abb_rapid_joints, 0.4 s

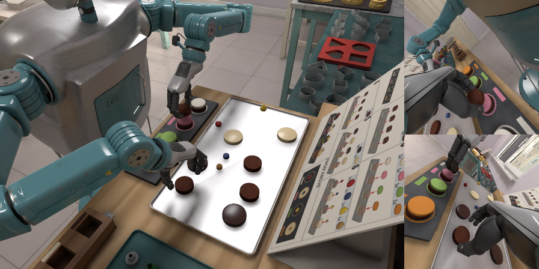R joints 100 60 -82 124 92 -57 -7, 468 -147 847, 1 0 -100, 35 94 0, 58, tips 15 10 125, 22 83 125, 4 84 125. L joints 93 41 -68 138 89 -69 5, 354 45 877, 0 0 -100, 0 100 0, 40, tips 15 -19 125, 21 -73 126, 4 -73 125. Torso joints 147. Base. Camera 740 -489 1403, -37 61 -70, 88 47 -6
T_ROB_R: MoveAbsJ [99.7,60.1,-81.9,124.3,92.2,-56.6,-7.0], vmax, fine, tool0;
T_ROB_R: g_MoveTo 58.0;
T_ROB_R: Set_thumb [15.2,10.3,124.6];
T_ROB_R: Set_index [21.5,83.2,125.5];
T_ROB_R: Set_middle [3.7,83.6,125.3];
T_ROB_L: MoveAbsJ [92.8,41.2,-68.5,137.5,89.1,-68.9,4.5], vmax, fine, tool0;
T_ROB_L: g_MoveTo 39.5;
T_ROB_L: Set_thumb [15.0,-18.7,124.6];
T_ROB_L: Set_index [21.3,-73.0,125.6];
T_ROB_L: Set_middle [4.0,-73.4,125.3];
Set_torso [147.1];
Set_base [0.0,0.0,0.0];

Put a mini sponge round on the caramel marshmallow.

T_ROB_R: MoveAbsJ [96.1,59.7,-83.6,123.7,88.6,-54.1,-7.6], vmax, fine, tool0;
T_ROB_R: g_MoveTo 58.2;
T_ROB_R: Set_thumb [15.2,10.4,124.6];
T_ROB_R: Set_index [21.5,82.9,125.5];
T_ROB_R: Set_middle [3.7,83.1,125.3];
T_ROB_L: MoveAbsJ [89.5,41.8,-70.8,137.9,84.7,-67.3,3.4], vmax, fine, tool0;
T_ROB_L: g_MoveTo 37.3;
T_ROB_L: Set_thumb [15.2,-20.4,124.4];
T_ROB_L: Set_index [21.3,-72.0,125.5];
T_ROB_L: Set_middle [4.0,-71.9,125.0];
Set_base [-0.2,0.0,0.0];
